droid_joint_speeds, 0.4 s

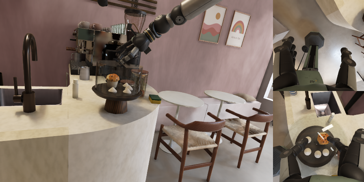R joints -22 130 -19 90 9 31 -169, 621 -535 247, 62 30 -73, 55 -82 14, 53, tips 0 -39 144, 23 99 132, 0 32 147, -23 98 133. L joints 146 -8 -118 77 -69 62 -98, 479 -80 396, 0 0 -100, 0 -100 0, 126, tips 0 76 145, 23 -74 147, 0 -74 147, -23 -74 147. Torso joints 729. Camera 285 124 322, 33 -90 -28, -92 -38 13

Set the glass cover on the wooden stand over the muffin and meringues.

[0.13, 0.06, -0.04, 0.01, -0.03, 0.08, 0.05, 0.52, 0.000, 0.001, 0.004, 0.000, 0.003, -0.001, 0.000, 0.000, 0.000, 0.000, 0.002, -0.003, 0.00, 0.01, 0.01, 0.02, 0.00, -0.01, 0.01, 0.00, 0.000, 0.000, 0.000, 0.000, 0.000, 0.000, 0.000, 0.000, 0.000, 0.000, 0.000, 0.000, 0.000]
